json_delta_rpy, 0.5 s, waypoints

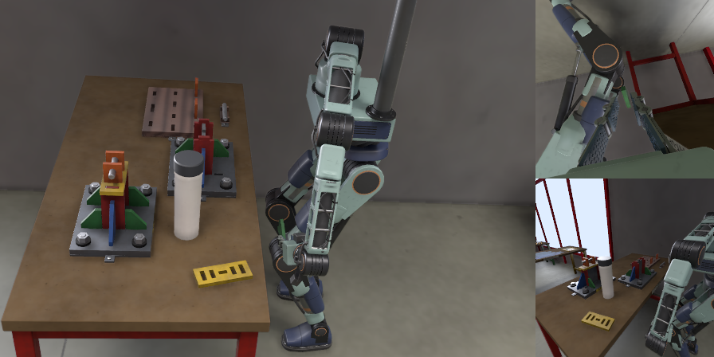R 157 248 597, 10 -88 -47, 99 12 -2, 28. Base. Camera 456 1716 1839, -12 -82 -56, -99 8 10

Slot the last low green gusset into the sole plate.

{"arm": {"position": {"x": 1.9, "y": -17.9, "z": -24.7}, "rotation": {"roll": -4.0, "pitch": -2.7, "yaw": 1.1}}, "base": {"forward": -0.1, "left": 0.0, "turn_left": 0.0}}
